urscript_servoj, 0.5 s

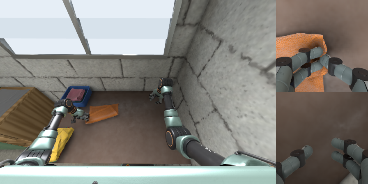R joints 27 -8 79 2 -99 -41, 578 -136 117, 10 17 -98, 70 69 19, 29, tips 0 -24 146, 12 23 147, -12 23 147. L joints 9 34 75 45 -87 -95, 453 437 28, 1 -19 -98, -7 98 -19, 0, tips 0 5 142, 12 -7 145, -12 -5 144. Torso joints 851. Base. Head 0 50. Camera 132 2 768, 64 0 -77, 0 -100 0
servoj([0.4691, -0.1466, 1.3750, 0.0363, -1.7334, -0.7206]) # right
rq_move(195) # right
set_thumb([0.000, -0.024, 0.146]) # right
set_index([0.012, 0.023, 0.147]) # right
set_middle([-0.012, 0.023, 0.147]) # right
servoj([0.1508, 0.6007, 1.3158, 0.7860, -1.5250, -1.6560]) # left
rq_move(255) # left
set_thumb([0.000, 0.005, 0.142]) # left
set_index([0.012, -0.007, 0.145]) # left
set_middle([-0.012, -0.005, 0.144]) # left
set_torso([0.851])
set_base([0.000, 0.000, 0.0000])
set_head([0.0009, 0.8738])

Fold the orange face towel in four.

servoj([0.4681, -0.1467, 1.3757, 0.0363, -1.7330, -0.7208]) # right
set_middle([-0.012, 0.023, 0.146]) # right
servoj([0.1424, 0.6171, 1.3736, 0.7855, -1.5594, -1.6187]) # left
set_thumb([0.000, -0.018, 0.127]) # left
set_index([0.012, 0.013, 0.135]) # left
set_middle([-0.012, 0.013, 0.134]) # left
set_base([0.000, 0.000, -0.0002])
set_head([0.0009, 0.8723])
